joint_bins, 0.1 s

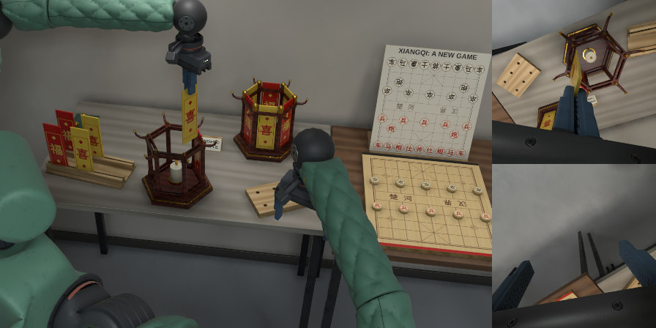R joints 150 79 -121 127 -64 106 -131, 498 -434 300, 0 -1 -100, 0 100 -1, 110. L joints 129 27 -104 96 124 -92 55, 711 17 382, 0 1 -100, 16 99 0, 3. Torso joints 461. Base. Camera -432 -790 1256, 68 37 -63, 51 -86 4

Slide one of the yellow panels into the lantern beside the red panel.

128 128 128 128 129 128 128 255 127 128 127 129 127 130 129 0 127 128 128 128
